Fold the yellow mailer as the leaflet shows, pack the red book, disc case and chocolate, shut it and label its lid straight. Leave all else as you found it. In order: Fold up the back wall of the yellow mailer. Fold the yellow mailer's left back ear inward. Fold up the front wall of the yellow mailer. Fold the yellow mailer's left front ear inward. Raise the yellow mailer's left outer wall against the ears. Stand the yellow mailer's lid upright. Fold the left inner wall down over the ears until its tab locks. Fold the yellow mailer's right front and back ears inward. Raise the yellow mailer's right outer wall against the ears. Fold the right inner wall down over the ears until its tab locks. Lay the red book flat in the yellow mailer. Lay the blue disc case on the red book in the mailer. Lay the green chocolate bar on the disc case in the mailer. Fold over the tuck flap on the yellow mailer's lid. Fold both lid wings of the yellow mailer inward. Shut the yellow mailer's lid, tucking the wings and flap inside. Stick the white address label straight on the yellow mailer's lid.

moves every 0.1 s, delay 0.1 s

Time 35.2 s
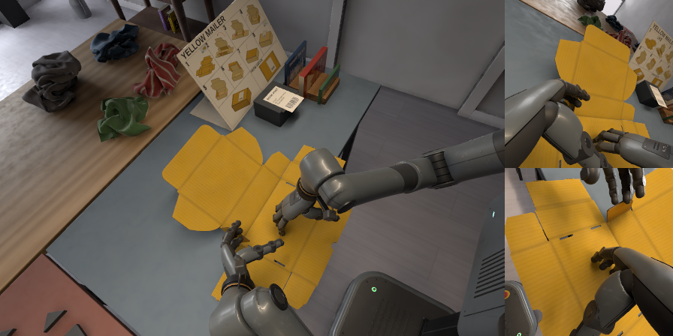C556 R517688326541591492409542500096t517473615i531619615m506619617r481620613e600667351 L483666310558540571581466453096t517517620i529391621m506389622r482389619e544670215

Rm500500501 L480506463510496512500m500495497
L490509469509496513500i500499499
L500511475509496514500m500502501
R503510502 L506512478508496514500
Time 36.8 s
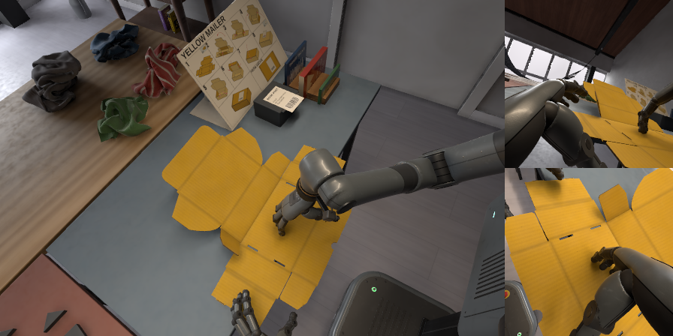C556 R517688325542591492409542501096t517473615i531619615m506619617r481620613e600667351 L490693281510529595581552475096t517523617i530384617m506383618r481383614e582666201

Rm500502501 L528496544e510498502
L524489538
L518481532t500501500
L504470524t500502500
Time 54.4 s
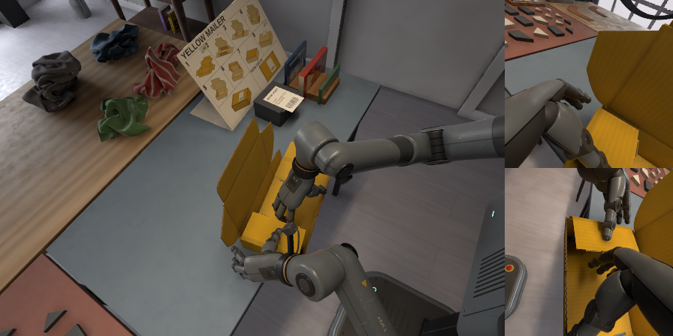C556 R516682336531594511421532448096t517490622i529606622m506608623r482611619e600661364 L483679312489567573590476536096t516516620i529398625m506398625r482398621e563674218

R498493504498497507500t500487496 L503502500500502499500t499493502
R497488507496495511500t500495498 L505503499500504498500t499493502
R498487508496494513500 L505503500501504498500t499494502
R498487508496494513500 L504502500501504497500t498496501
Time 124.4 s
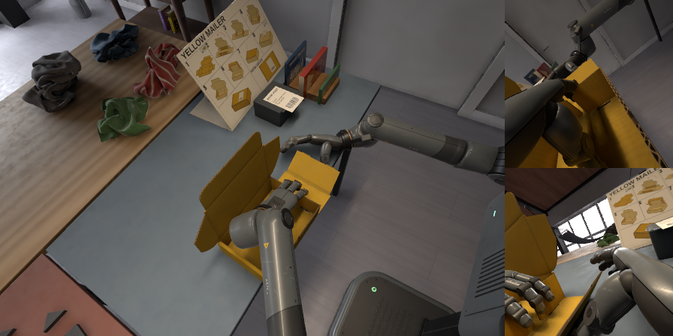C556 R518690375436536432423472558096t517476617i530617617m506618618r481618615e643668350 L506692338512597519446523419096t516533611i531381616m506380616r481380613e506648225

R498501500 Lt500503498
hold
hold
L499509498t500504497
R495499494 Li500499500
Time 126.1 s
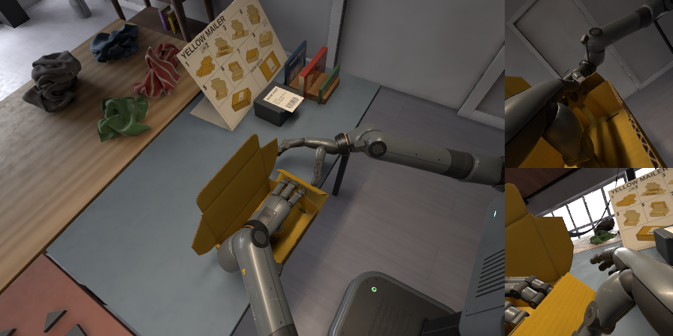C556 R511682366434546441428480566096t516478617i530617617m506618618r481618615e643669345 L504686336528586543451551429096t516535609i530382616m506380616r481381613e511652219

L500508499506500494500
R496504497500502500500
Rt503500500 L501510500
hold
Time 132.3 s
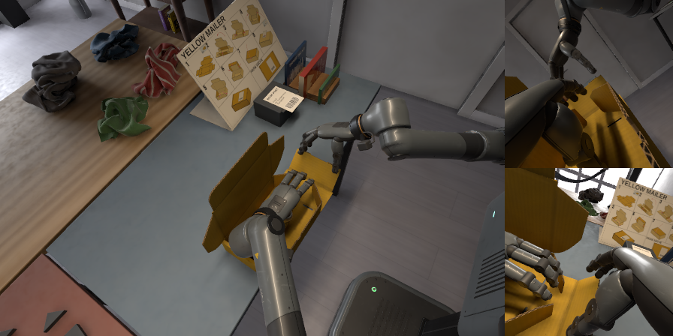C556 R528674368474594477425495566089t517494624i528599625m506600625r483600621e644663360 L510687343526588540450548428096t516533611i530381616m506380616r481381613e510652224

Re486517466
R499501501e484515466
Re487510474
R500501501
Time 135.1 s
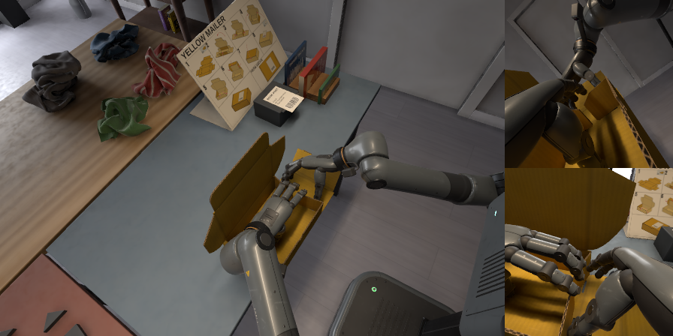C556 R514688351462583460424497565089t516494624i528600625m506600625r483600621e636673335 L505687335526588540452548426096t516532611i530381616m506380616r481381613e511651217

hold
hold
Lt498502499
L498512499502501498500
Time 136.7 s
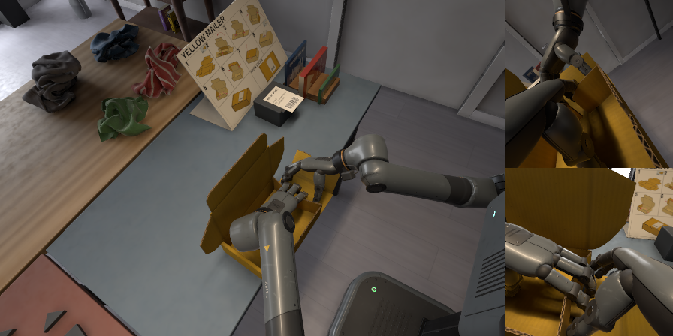C556 R514687350461583460424496565089t518493623i528599625m506600625r483600621e636673334 L505692336511598518447521418096t515534610i531381615m506380616r481380613e505646223

R522478535497495504500t499486494i502515494m500514496r499514496
R513479533492495510500t499485493i502516491m500517492r499515493
R507483529490494513500t499487493i501512492m500514491r499514492 Lt500503498
R506487525490494514500t499492496i501509494m500509494
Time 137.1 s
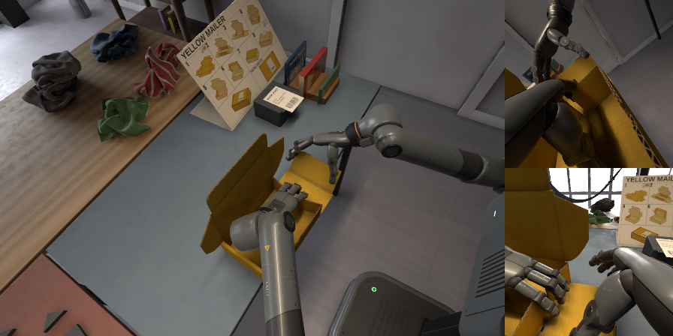C556 R523677364457576452420492560096t517477617i530615618m506616619r481615616e643670343 L505693336511598518447521418096t516534610i531381615m506380616r481380613e505646223

R507494521491493515500
R508501516492492515500
R508504514493492515500
R508504514493492515500
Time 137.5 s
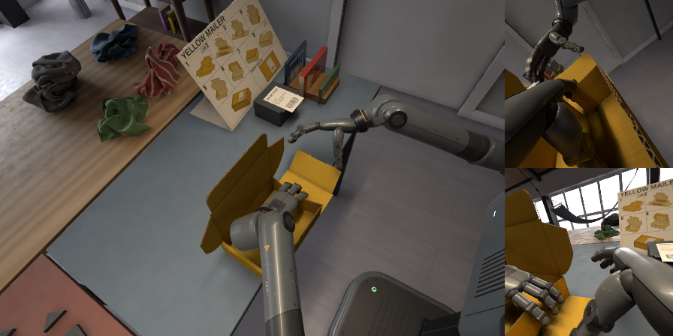C556 R526675373448558438417481553096t517471614i531621614m506622615r480622612e650665350 L506693336511598518447521418096t516535608i531381615m506380616r481380613e505646223

R507504513493492515500e493504499 L499507499
R507505513494494515500 Li500501500
R507513510497502514500
R508521506500510511500 Lt499503499
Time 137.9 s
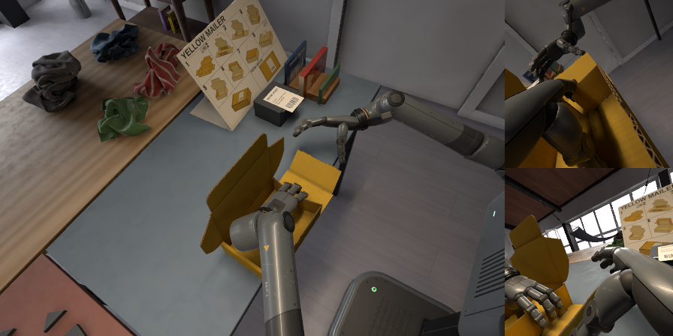C556 R529676379442539429419466548096t517471614i531621614m506622615r480622612e648666349 L506693336512598518447521418096t516535608i531381615m506380616r481380613e505646223

R508525504502515507500
R507525503503517506500
R506526502503517506500e499505464
R502525500502516505500e501502473 Li500500501
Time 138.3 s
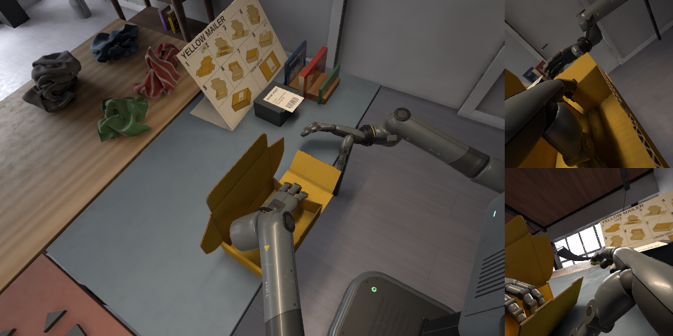C556 R533687381423533446437455563096t517471614i531621614m506623615r480622612e648670334 L506693336511598518447521418096t516535609i530381615m506380616r481380613e505646223

R491518488502511503500e504499485
R479510474501506502500e505498495 Lr500500501
R473505468e503499500
R473502469e500500502
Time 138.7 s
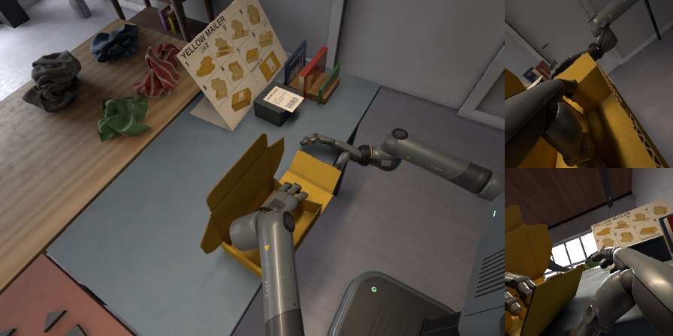C556 R527693374414530459449451571096t517471614i531621614m506623615r480622612e649670326 L506693336511598518447521418096t516535609i531381616m506380616r481380613e505646223

R483500480e500500503
R494501493e501500502
R499501500500500500500i500499500e501500501 Li500501500
Lr500501500
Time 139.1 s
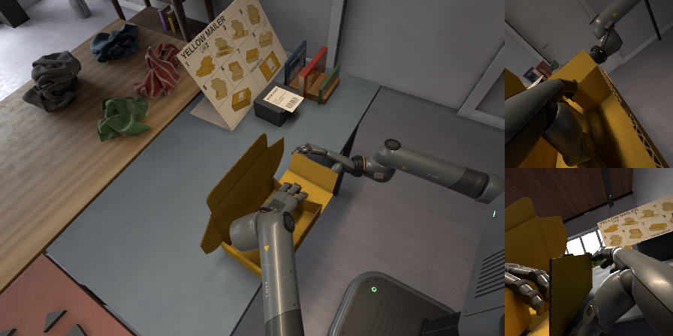C556 R522693367414530459449451571096t517471614i531622613m506623615r480622612e649670327 L506692336511598518447521418096t516535609i531381616m506380616r481379613e505646223

Li500501500
Lr500502500
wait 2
R498501499
hold
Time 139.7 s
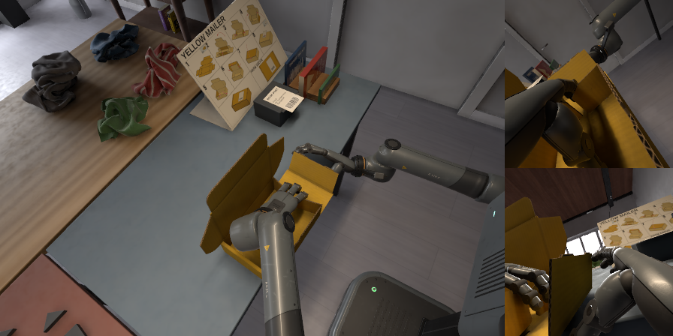C556 R522693367414530459449451571096t517471614i531621613m506623615r480622612e649670327 L505693336511598518447521418096t516535609i530382615m506380616r481381613e505646223

hold
Lr500499500
hold
R499498500 L500508499
R498493498500501500500 L500509498504501497500t500502499
R496490497499500497500 L500509498505502496500
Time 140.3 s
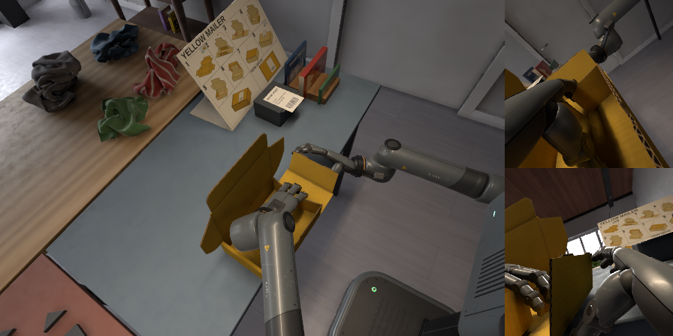C556 R522692366414530459450451571096t517471614i531621613m506623615r480622612e649670327 L506693336511598518446521418096t516535609i530382615m506380616r481380613e505646223

R493488498496497493500 Li500499500
R492491499495495491500e519480561
R492493499495495492500e510483548
R490490497496496495500t501500500e497499510
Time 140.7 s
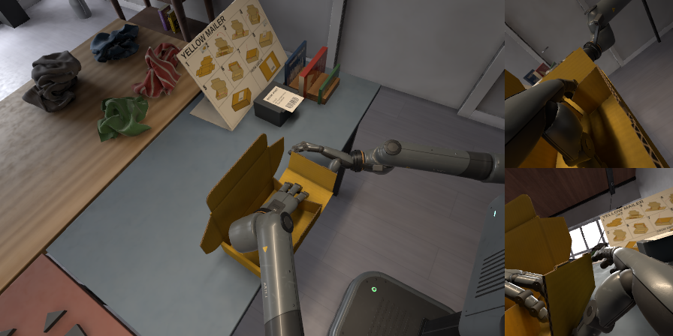C556 R520688365419536453441460571096t516471614i531621613m506623615r480622612e655665343 L506692336512597519446523419096t516536608i531380615m506380616r481380613e505646223

R490490496497497494500e487513477 Li500501500
R489493496496496492500e481517469 Lt499502500
R488495496495496491500t502501501e480513478 L499510498
R492497499497498494500e488507490 Lr500501500
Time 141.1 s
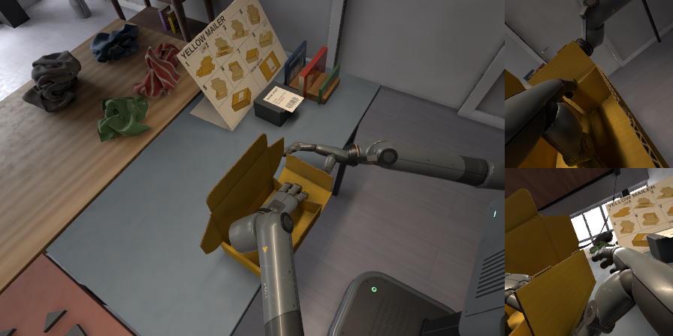C556 R516684363426541446433470568096t515470613i531621613m506623615r480622612e651668341 L506692336512597520446523419096t516536608i531381615m506380616r481380613e505646223

Re496503496
Rt503502501 Li500501501
R498501500
Rt503502502 L499509498504500496500
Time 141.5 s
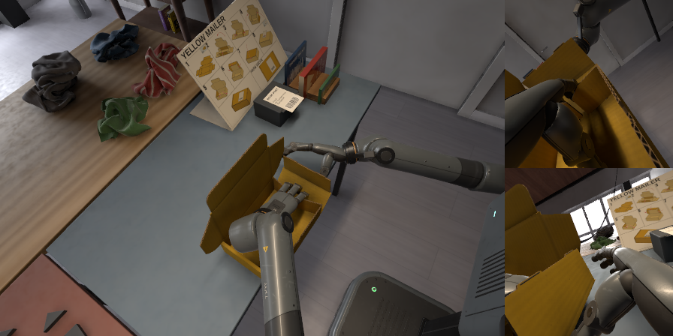C556 R515684363428542445432473568096t516470613i531621613m506623615r480622612e648669338 L506692336512597519446523419096t516535609i531381615m506380616r481381613e505646223

R497500500500501498500t503502502 L498506496509500492500
R497499500500502497500t503502502 L497503495514501489500t499502499
R496499499499503496500 L496501493517501488500
R495498499499503496500 L495501493517500487500
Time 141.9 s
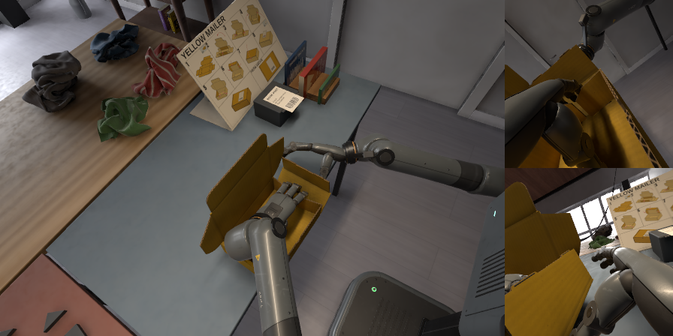C556 R515684363429544446432475569096t517472615i531621613m506623615r480622612e647670336 L505690335519594529447535423096t516535609i530381616m506380616r481381613e507648220

R495498499499503496500t503500500 L495502494517500487500t500502499
L496504495516500487500r500500501
R497500500500501498500 L497507496t500503498
Rt503500500 Li500499499
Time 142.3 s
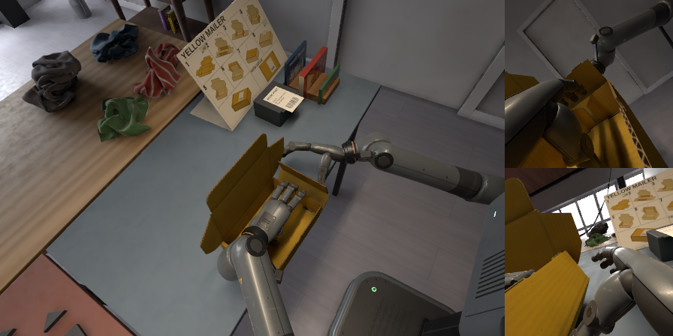C556 R514683362429547448433478571096t517471614i531621613m506623615r480622612e644672331 L504685334530583547454556431096t515534609i530382616m506380616r481380613e512652216

R498501501 L500512500504501496500t501504498r500500499
Lr500500499
Lt501504498
Rt502500500 Lt503489508i499505504m500505505r501505505
Li499512505m500512504r501514505
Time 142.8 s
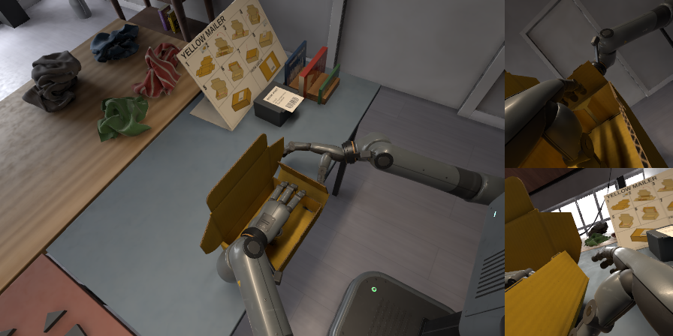C556 R514683362429548448433478571096t517471614i531621613m506623615r480622612e644672330 L504685334531583547454556432096t515534609i531381615m506380616r481380613e512652216

Rt502499500 Li499514505m500514503r501514505
Li499514505m500512504r501514504
Rt502499499 Li499512503m500510503r501514503
Li499511503m500509503r501514502
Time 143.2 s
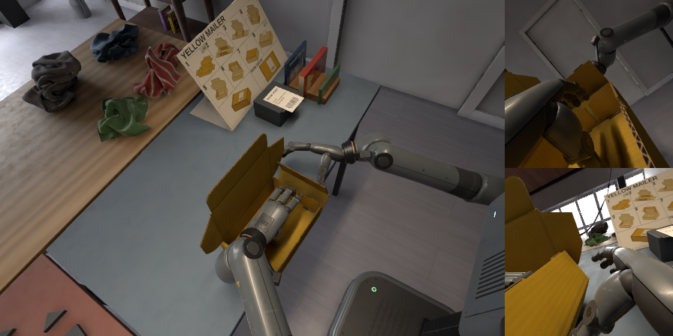C556 R514683362429548448433478571096t517471614i531621613m506623615r480622612e644672330 L503685333530583546454555431096t516532612i529395621m506394621r482395619e512652216

Rt501499499 Li499511502m500511502r501514501
R499501502499501500500t501498499 L506515505i499510502m500510502r501514501
Rt501498499 Lt501495502i499510502m500510502r501512501
Li499510501m500510501r501511500
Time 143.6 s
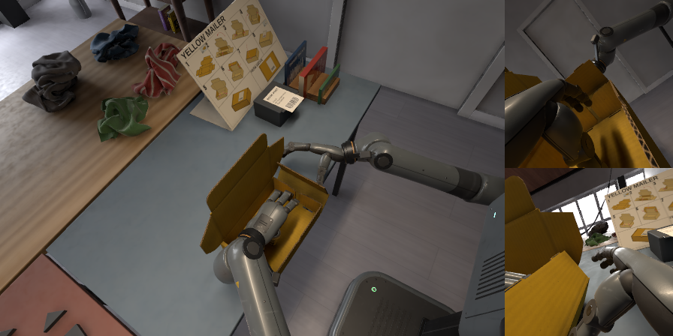C556 R514683362429547448433478571096t517470613i531621613m506623615r480622612e644672330 L503684332529584545453554430096t517528615i528409624m506406625r484413621e511651216

Rt501498499 Li499510501m500511501r501511500
Rt501498499 Li499510501m500511501r501511500
Li499510500m500511500r501510500
R497502500 L502516501i499511499m500511499r501510499
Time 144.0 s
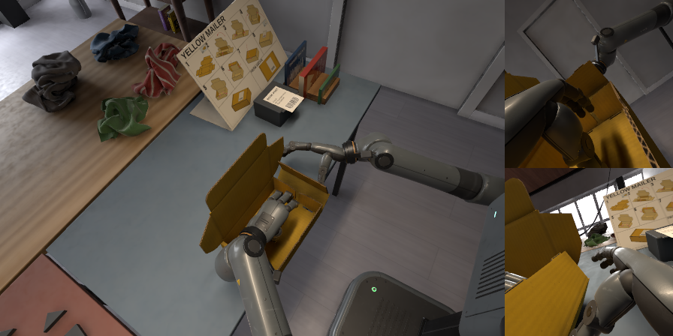C556 R514682362429547448434478572096t517469613i531621613m506623615r480622612e644672330 L503684333530584546453555431088t517525616i526421626m506419626r485427622e511651216

Li499511499m500511498r501511498
Li499510499m500511498r501511498
R498501501 Li499509499m500510498r501510498
Li499510498m500510498r501509498
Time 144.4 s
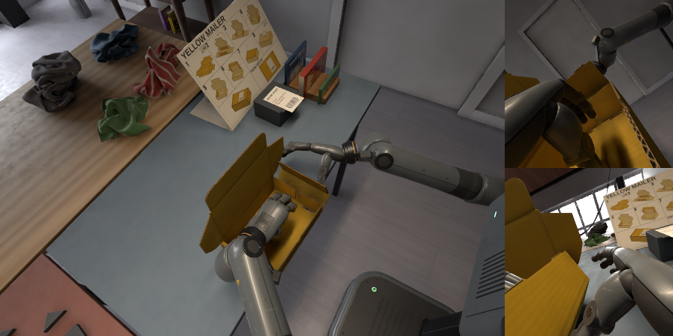C556 R514683362429547448434478572096t517468612i531621613m506623615r480622612e644672330 L503684333530584546453555431074t518524616i525434625m506433625r486440620e511651216

Li499510498m500510498
Li499509498m500510498
Lm500507498
Li500503499
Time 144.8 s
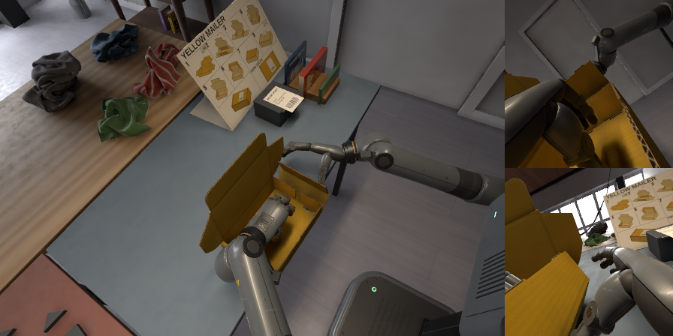C556 R514682362429547448433478571096t516468612i531621613m506623615r480622612e644672330 L503684333530584546453555431061t517524616i524446623m506445623r487449618e511652216

hold
R500502500499501498500t501507503i499495504m500494504r501494504 L501516502505497495500
R503503500497504497500t501514507i499490508m500489508r501488508e502499490 L499516504505490496500
R505503500496506496500i499488508m500488508r501487508 L497516505505485496500
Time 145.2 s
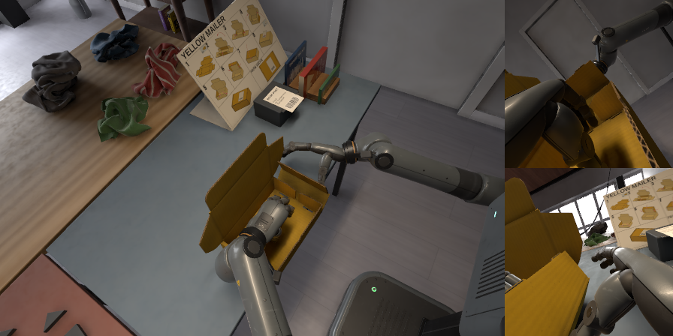C556 R514683362429548448433479572096t516469613i531620614m506622616r481621612e644672329 L503684333529583547455555430058t518524616i524449622m506449621r487449618e512652215

R507502499496506496500i499486507m500487506r501487506e503499484 L496516505504484496500
R507502500496506496500m500494503r501494503e504499486 L496516505504483496500
R506503501496506496500t501503501m500495501r500496501e503499485 L495516505505483497500
R504502500496504497500t501504502i500498501m500496500r500497500e501499489 L495516504505483497500
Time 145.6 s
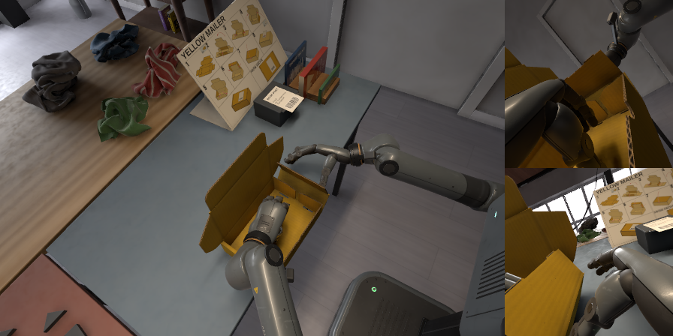C556 R518683361428549451439487578096t516482619i529606623m506607624r482606621e646671323 L500684335517584552473554421058t517524616i524449622m506449621r487449618e514652209

R501501498496502497500t501504502i500498501m500496500e501499498 L495516504505483497500
R498500497497500496500t502503502 L496516504505484497500
R497500497498499496500t502504501e501500507 L498516504505484498500
R496500497497499497500t502503501 L498515504505484498500
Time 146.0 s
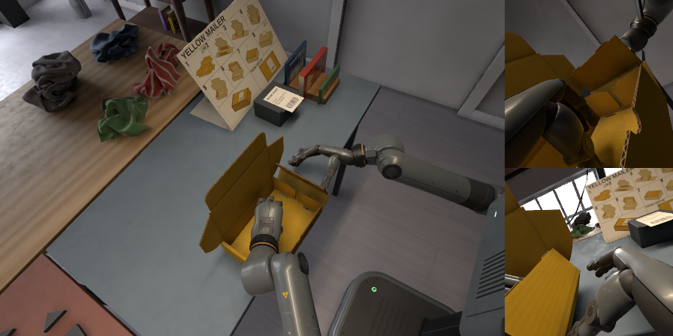C556 R520683361428550451441494580096t515487622i529603625m506603624r482603621e646671322 L495685335503584554494554416058t517523616i524449622m506449621r487449618e520655206

R497500498497499497500t502503501e501500509 L498515504506485498500
R496501497497498496500 L496514503506484499500
R495501494497496494500t502502501 L495515502505483500500
R495501492496494493500t502501501 L494515502504483500500
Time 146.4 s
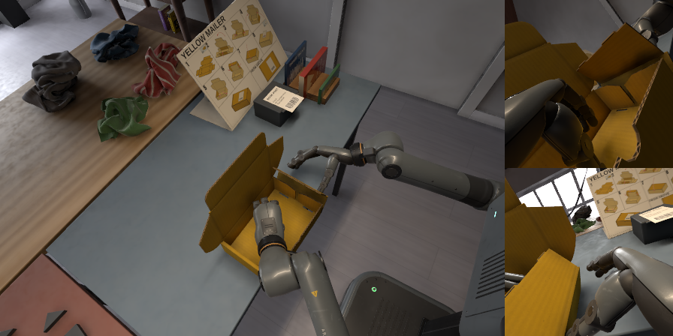C556 R519683359432552448439499579095t515491623i529602625m506603624r482603621e647671326 L492685335490584553516554417058t515523616i524449622m506449621r487449618e539667211

R495502491496493493500t503500500 L493515501504483500500e548514521
R493501490496492491500 L495515501504486500500e536508514
R490501488496491488500t503499500 Le520503505
R490499491494492487500
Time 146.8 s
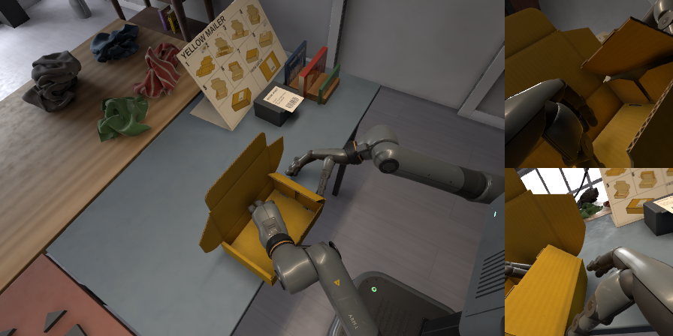C556 R518683354445556438431511572094t516492623i529602625m506603624r482603621e643672333 L489685334478585549535553423057t515523616i524449622m506449621r487449618e556674220

R493496497490496487500t502498500
R495494502487499488500
R495494503485500489500
R495495502487502490500t499500500
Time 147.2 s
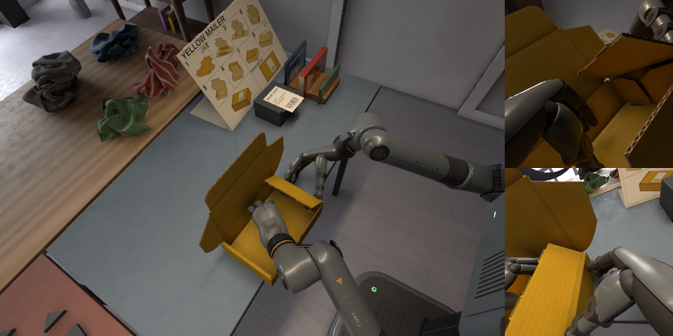C556 R516681351460555427430533563095t518491623i529602625m506603624r482603621e635672342 L489685334478585548536553423057t514523616i524449622m506449621r487449618e557674221

R495497500493505493500
R495499498496507495500
R495499497497508496500
R495499498497508496500
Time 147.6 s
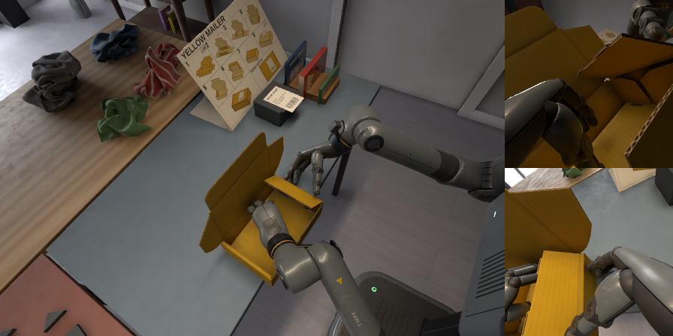C556 R515679351461549422439550562095t517491623i529602625m506603624r482603621e629673343 L489685334478585548536553423057t514523616i524449622m506449621r487449618e557674221

R495499498497508495500
R495499498497508495500
R495499498497508496500
R495500497499508497500
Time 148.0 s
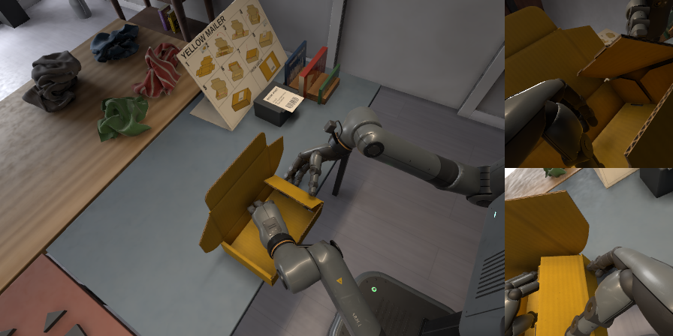C556 R514678350455549426451556567095t517491623i529602625m506603624r482603621e627673340 L489685334478585548536553423057t514523616i524449622m506449621r487449618e557674221

R495501497503508498500e502500500
R495502497505508499500e507498508
R496503497506507499500e507498507
R496503497506507499500e502499499
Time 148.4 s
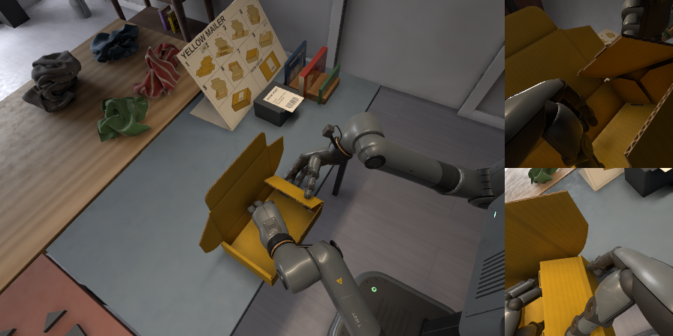C556 R512678348447553433462556574095t517491623i529602625m506603624r482603621e628673340 L489685334478585548536553423057t514523616i524449622m506449621r487449618e557674221

R495503496506508499500
R495503496506508498500
R496503497506508498500
R497503499504506499500
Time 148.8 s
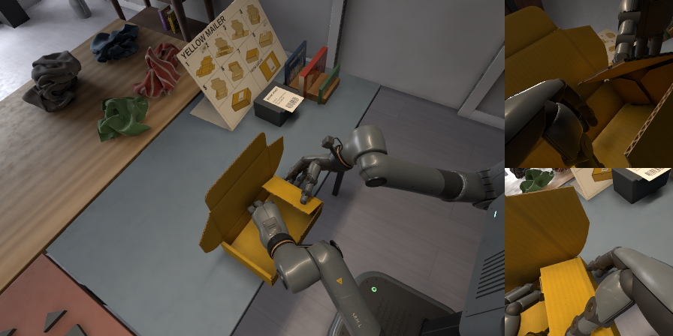C556 R511678347441560446473549583095t517491623i529602625m506603624r482603621e628674338 L489685334478585548536553423057t514523616i524449622m506449621r487449618e557674221

hold
R498502500t499500500
hold
hold
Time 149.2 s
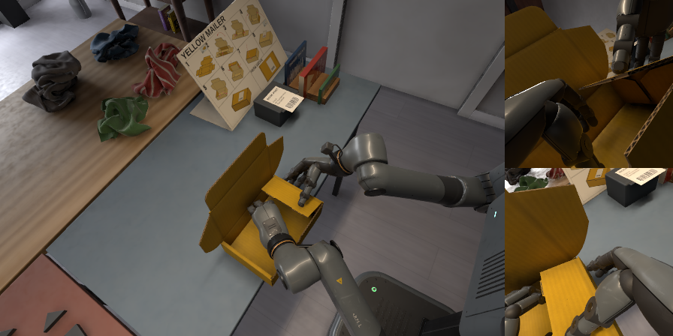C556 R511679346439562451477546586095t517491623i529602625m506603624r482603621e628674336 L489685334478585548536553423057t514523616i524449622m506449621r487449618e557674221

hold
hold
R497503502
hold
Rt500501500
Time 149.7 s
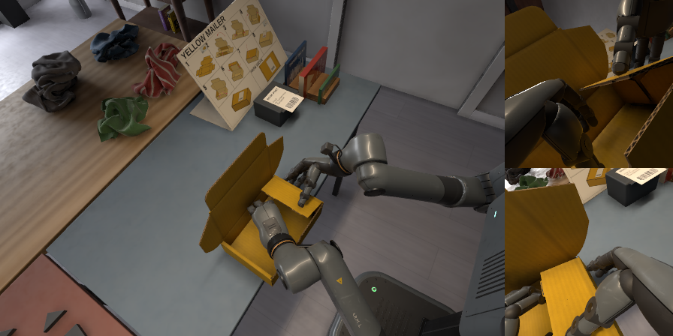C556 R510679347439562451477546586095t516490623i529602625m506603624r482603621e628674336 L489685334478585548536553423057t514523616i524449622m506449621r487449618e557674221

hold
hold
hold
R497505498507498503500 L499514502505499501500
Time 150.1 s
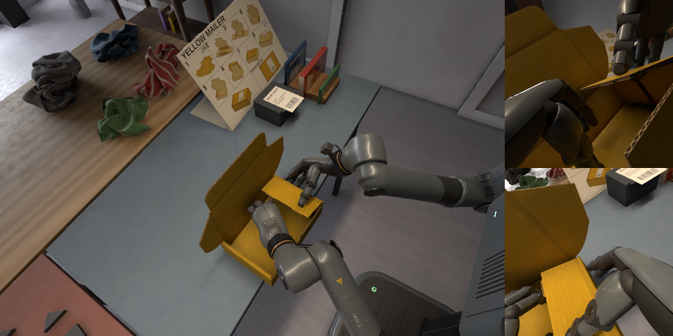C556 R510679347439562451477546586095t516491623i529602625m506603624r482603621e628674336 L489685334478585548536553423057t514523616i524449622m506449621r487449618e557674221

R497509496514496507500 L499514502506498502500e508500495
R498510497515494510500t500502501
R500510498514494509500
R499508498508496506500 L499514503
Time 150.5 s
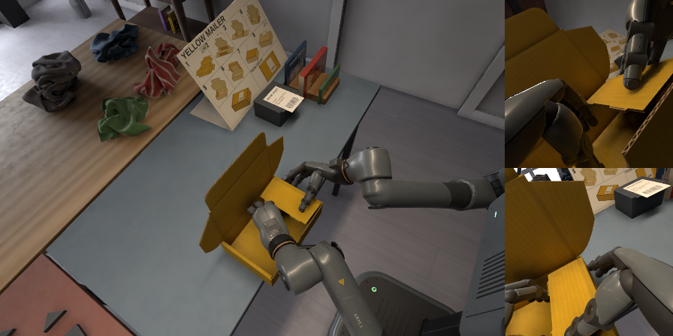C556 R510682346435563459468526591095t518491623i529603625m506603624r482603621e634673337 L489685334476584549536555425057t514523616i524449622m506449621r487449618e558674220

hold
Ri500498500
Rt497499499
R497502500i500497501 L500513503504500500500t504487506i501484504m500484504r499483503
